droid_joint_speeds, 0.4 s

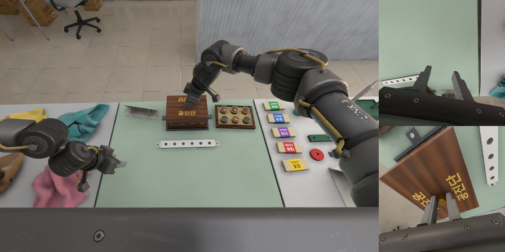R joints 77 4 -97 58 -57 1 68, 618 8 111, 9 33 -94, -97 26 0, 20. L joints 72 57 -114 137 -44 -48 119, 354 269 101, 33 -19 -93, 50 86 0, 46. Torso joints 840. Base. Head 0 58. Camera 119 0 722, 53 0 -85, 0 -100 0

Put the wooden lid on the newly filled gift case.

[-0.10, -0.05, -0.05, -0.16, 0.10, 0.01, -0.10, 0.89, 0.00, 0.00, 0.00, 0.00, 0.00, 0.00, 0.00, 0.58, 0.000, 0.000, 0.000, 0.000, 0.00, 0.00]
